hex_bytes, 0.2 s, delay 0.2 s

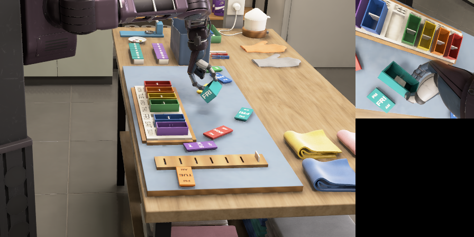R 137 666 1780, 70 69 -21, -66 73 20, 35, tips 13 16 104, 20 64 105, 5 64 105, -9 35 47, -18 35 43. Base. Camera 773, 2 41 91, 100 -5 0

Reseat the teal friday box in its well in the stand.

7F27FD7FB90E6CF734BF7800800800800800800800800800800800800800800800800800800
